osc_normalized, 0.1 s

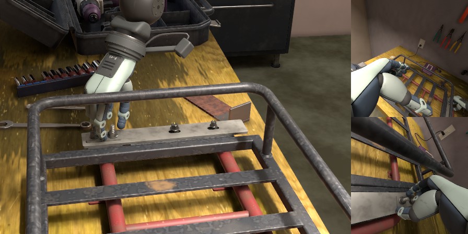R 673 -197 986, 0 0 -100, 93 38 0, 18, tips 13 18 104, 12 61 105, 5 36 63, -9 33 55. L 516 159 1352, 33 -78 -53, -86 -48 17, 81, tips 13 10 103, 18 -89 104, 3 -89 105, -11 -90 102. Camera 1046 505 1470, -50 -71 -50, -83 56 2

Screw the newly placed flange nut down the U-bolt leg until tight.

[-0.004, -0.005, 0.000, -0.005, 0.001, 0.016, 0.56, 0.000, 0.000, 0.000, 0.000, 0.000, 0.000, 0.000, 0.000, 0.000, 0.000, 0.000, 0.000, 0.001, -0.002, 0.000, 0.000, 0.000, 0.000, -1.00, 0.000, 0.000, 0.000, 0.000, 0.000, 0.000, 0.000, 0.000, 0.000, 0.000, 0.000, 0.000]
